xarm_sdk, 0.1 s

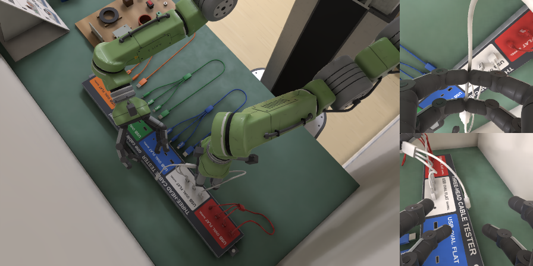R 626 -167 91, 40 80 -45, 90 -44 3, 86, tips 18 -45 147, 18 57 147, -18 27 146, -18 -27 147. L 576 -22 130, 6 -10 -99, 85 52 0, 0, tips 18 8 131, 18 -5 132, -18 -7 132, -18 6 132. Base. Camera 802 65 980, -32 -17 -93, -61 79 6
right.set_servo_cartesian([626.2, -167.2, 91.2, 176.6, -63.3, 67.0])
right.set_gripper_position(578)
right.move_thumb(18.1, -44.9, 146.6)
right.move_index(18.4, 56.8, 146.8)
right.move_middle(-18.4, 26.8, 146.5)
right.move_ring(-18.4, -26.6, 146.6)
left.set_servo_cartesian([575.9, -22.2, 130.4, -179.9, 7.0, 121.5])
left.set_gripper_position(0)
left.move_thumb(18.3, 8.2, 131.2)
left.move_index(18.4, -4.7, 131.5)
left.move_middle(-18.4, -7.4, 132.1)
left.move_ring(-18.4, 6.4, 131.8)
base.move(0.0, 0.0, 0.0)

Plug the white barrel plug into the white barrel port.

right.set_servo_cartesian([639.8, -138.3, 88.0, 170.6, -58.5, 75.1])
right.set_gripper_position(434)
right.move_thumb(18.1, -32.5, 146.6)
right.move_index(18.4, 45.5, 146.8)
right.move_middle(-18.4, 21.9, 146.5)
right.move_ring(-18.4, -21.6, 146.6)
left.set_servo_cartesian([576.3, -21.8, 130.3, -179.8, 7.1, 121.4])
left.move_thumb(18.4, 1.0, 126.3)
left.move_index(18.4, 6.3, 124.5)
left.move_middle(-18.4, 4.7, 124.0)
left.move_ring(-18.4, -4.7, 124.8)
